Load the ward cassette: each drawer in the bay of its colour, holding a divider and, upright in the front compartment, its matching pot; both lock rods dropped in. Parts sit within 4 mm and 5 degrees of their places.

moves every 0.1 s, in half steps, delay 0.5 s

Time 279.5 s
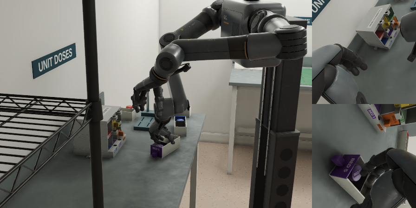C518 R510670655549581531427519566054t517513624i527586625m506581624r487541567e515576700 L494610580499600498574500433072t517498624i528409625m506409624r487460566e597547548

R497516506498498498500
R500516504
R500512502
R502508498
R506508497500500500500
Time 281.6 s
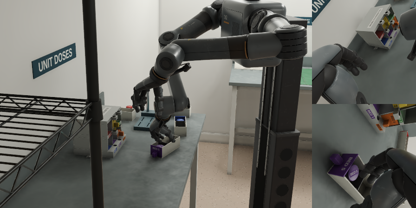C518 R511668655550581531427520565052t517513624i527581625m506581624r487541567e515575700 L494610580499600498574500433072t517498624i528409625m506409624r487460566e597547548

R483518504505492515500
R494522501501494508500
R500514500
hold
hold
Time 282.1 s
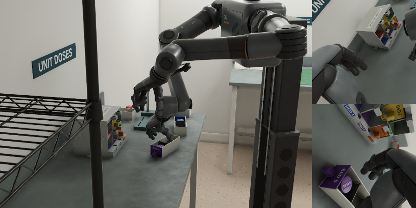C518 R505667656536585539420507559071t517503624i528590625m506591624r487541567e514573699 L494610580499600498574500433072t517498624i528409625m506409624r487460566e597547548

R500518502
R500534502
R502538500500502502500e524536496
R500532500e526538501
R502520500e518526502
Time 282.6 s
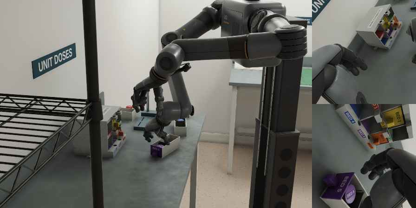C518 R502670657528586542417500556071t516503624i528591625m506591624r487541567e517575696 L494610580499600498574500433072t517498624i528409625m506409624r487460566e597547548

hold
hold
hold
Rt500505500i500495500m500495500
hold
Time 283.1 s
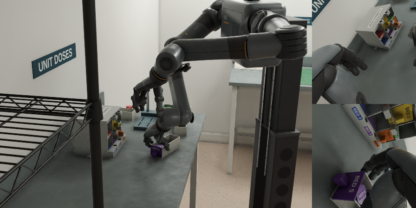C518 R502677657528586542417500556071t516503624i528591625m506591624r487541567e521582695 L494610580499600498574500433072t517498624i528409625m506409624r487460566e597547548

Rt500505500i500495500m500495500
Rt500504500i500495500m500495500
Rt500504500i500495500m500495500
Rt500504500i500495500m500495500
Rt500504500i500495500m500495500
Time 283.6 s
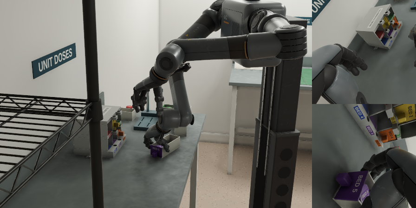C518 R502678657528586542417500556067t517505624i527588625m506589625r487541567e522583696 L494610580499600498574500433072t517498624i528409625m506409624r487460566e597547548

Ri500498500m500498500
Rt501513499i500495500m500495499r500500497
Rt502522497i499491499m500491498
Rt502525497i499489499m500489498r500500497
R500498500t502525496i499486498m500487497r500500497
R500486500r500500497e493500511
